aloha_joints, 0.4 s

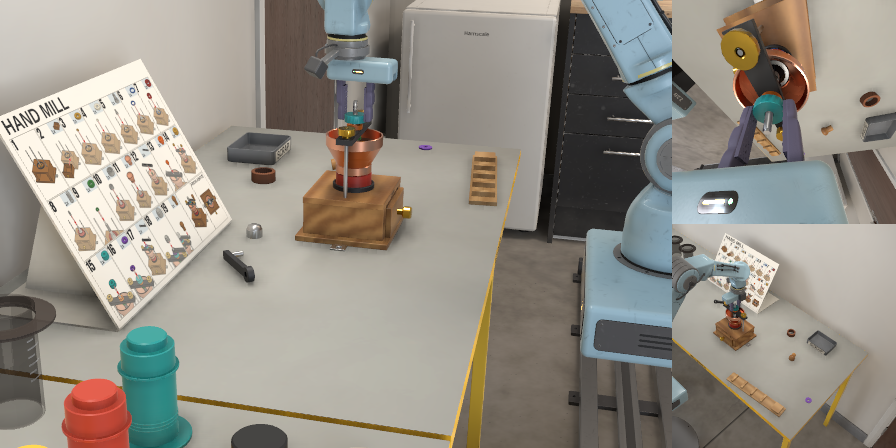R joints 12 28 16 94 -28 70 82, 576 -3 956, 0 0 -100, 100 -7 0, 31. Torso joints 427. Base. Camera 230 1432 1312, 23 -91 -35, -97 -25 2
[0.201, 0.487, 0.277, 1.640, -0.483, 1.220, 1.427, 0.43, 0.427, 0.000, 0.000, 0.000]

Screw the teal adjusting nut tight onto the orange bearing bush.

[0.059, 0.462, 0.038, 1.658, -0.354, 1.200, 2.218, 0.35, 0.427, 0.000, 0.000, 0.000]
